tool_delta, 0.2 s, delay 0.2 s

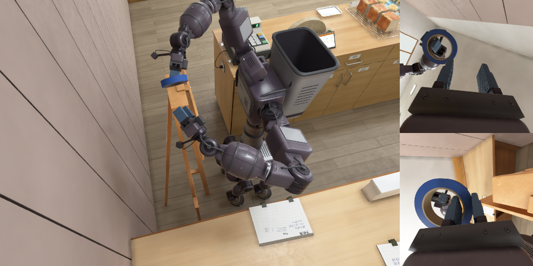R -161 756 795, -20 58 -79, -16 78 61, 23. L -118 736 605, -58 -41 70, -26 -73 -63, 50. Camera 2378, -5 82 56, 100 6 0

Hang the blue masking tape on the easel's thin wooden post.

R514562460473507520477 L503500494500500500544
